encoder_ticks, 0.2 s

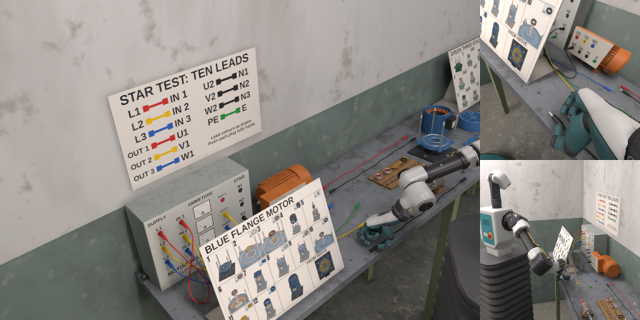R joints -33 56 116 -153 36 -123, 300 -284 9, 9 28 -96, 95 -30 0, 11, tips 17 28 106, 18 65 108, 6 43 74, -10 40 66, -21 39 59. Torso joints 448. Base. Camera 375 801 1004, 25 -82 -52, -97 -24 -9
1675,2686,3362,306,2460,649,11,17,28,106,18,65,108,6,43,74,-10,40,66,-21,39,59,448,0,0,2048

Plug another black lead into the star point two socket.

1683,2648,3336,314,2449,600,11,17,29,107,18,65,108,6,43,74,-10,40,66,-21,39,59,448,0,0,2048
